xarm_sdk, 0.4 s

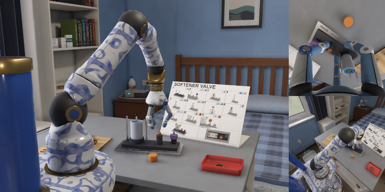R 549 -74 139, 0 0 -100, -29 96 0, 46, tips 0 -31 146, 27 15 147, -27 16 147. Base. Camera -644 -573 510, 89 42 -19, 42 -91 -2
arm.set_servo_cartesian([548.6, -74.0, 139.2, 179.9, 0.3, -163.3])
arm.set_gripper_position(272)
arm.move_thumb(0.0, -30.7, 146.4)
arm.move_index(26.7, 15.1, 146.6)
arm.move_middle(-26.7, 15.7, 146.8)
base.move(0.0, 0.0, 0.0)

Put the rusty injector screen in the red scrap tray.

arm.set_servo_cartesian([596.9, -65.9, 120.6, 179.9, 0.4, -180.0])
arm.move_thumb(0.0, -30.1, 146.4)
arm.move_index(26.9, 15.7, 146.5)
arm.move_middle(-26.1, 16.1, 146.7)
